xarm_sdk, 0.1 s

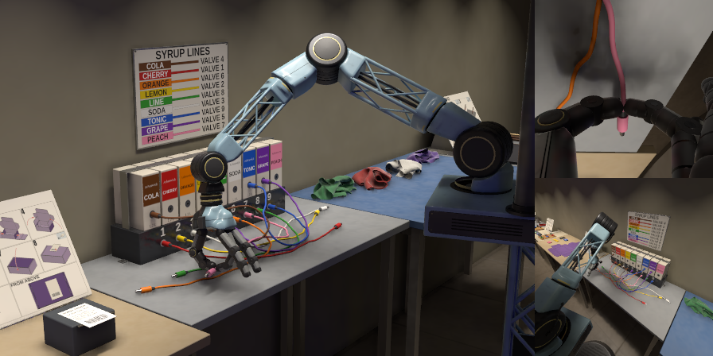R 711 300 53, -13 15 -98, -99 8 15, 0, tips 0 -13 158, 30 106 170, 0 9 161, -30 106 171. Base. Camera -78 2043 781, 34 -91 -24, -94 -35 0
arm.set_servo_cartesian([710.6, 299.6, 52.5, 171.5, 7.9, -96.1])
arm.set_gripper_position(0)
arm.move_thumb(0.0, -13.3, 158.4)
arm.move_index(30.3, 106.0, 170.4)
arm.move_middle(0.0, 9.5, 161.1)
arm.move_ring(-30.3, 106.0, 170.6)
base.move(0.0, 0.0, 0.0)

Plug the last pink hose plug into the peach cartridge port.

arm.set_servo_cartesian([704.2, 273.1, 91.1, 169.7, 8.8, -106.2])
arm.move_thumb(0.0, -8.7, 155.8)
arm.move_index(30.3, 110.3, 168.3)
arm.move_middle(0.0, 1.9, 156.6)
arm.move_ring(-30.3, 110.0, 168.6)
